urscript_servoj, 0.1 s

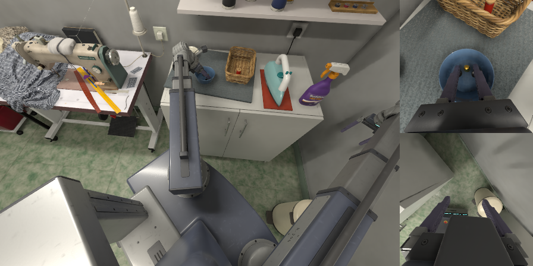R joints 0 150 192 0 -90 0, 793 -169 -9, 0 0 -100, 0 -100 0, 80. L joints 55 48 75 34 -76 110, 489 571 36, 58 -11 -81, -19 -98 0, 32. Torso joints 540. Camera 2 50 671, 30 36 -88, 77 -64 0
servoj([-0.0003, 0.150, 0.192, 0.0001, -1.5718, 0.0004]) # right
rq_move(0) # right
servoj([0.9569, 0.048, 0.075, 0.5858, -1.3280, 1.9190]) # left
rq_move(153) # left
set_torso([0.540])

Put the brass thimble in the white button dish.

servoj([0.9553, 0.047, 0.075, 0.5806, -1.3276, 1.9206]) # left
rq_move(255) # left
